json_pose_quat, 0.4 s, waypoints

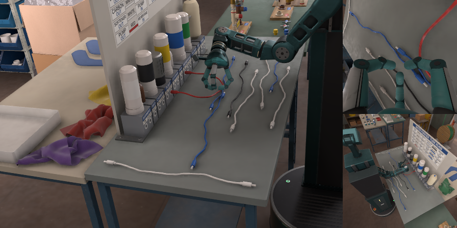R 214 -442 61, 57 5 -82, -82 -7 -57, 22, tips 0 -19 137, 17 10 137, -16 9 136. Base. Camera 1656 18 850, -79 -36 -50, -35 93 -12
{"arm": {"position": [0.214, -0.442, 0.061], "rotation": [0.221, -0.703, 0.644, -0.205], "gripper": 0.022, "thumb": [0.000, -0.019, 0.137], "index": [0.017, 0.010, 0.137], "middle": [-0.016, 0.009, 0.136]}, "base": [0.000, 0.000, 0.000]}

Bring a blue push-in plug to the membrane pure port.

{"arm": {"position": [0.254, -0.451, 0.018], "rotation": [0.220, -0.701, 0.647, -0.206], "middle": [-0.017, 0.010, 0.137]}}
